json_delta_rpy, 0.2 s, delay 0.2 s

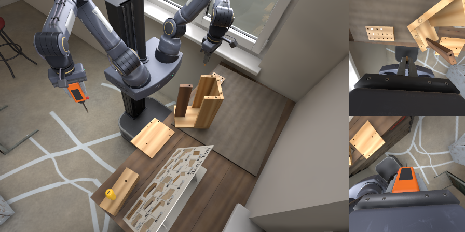R 102 -500 354, 0 0 -100, -50 -86 0, 42. L 383 24 348, -4 0 -100, 0 -100 0, 6. Base. Camera 653 -681 970, -26 47 -84, 79 60 9

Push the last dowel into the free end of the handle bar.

{"right": {"grip": 0.29}, "left": {"position": {"x": 5.5, "y": -48.2, "z": 1.3}, "rotation": {"roll": 0.0, "pitch": -1.0, "yaw": 0.5}, "grip": 0.00}}
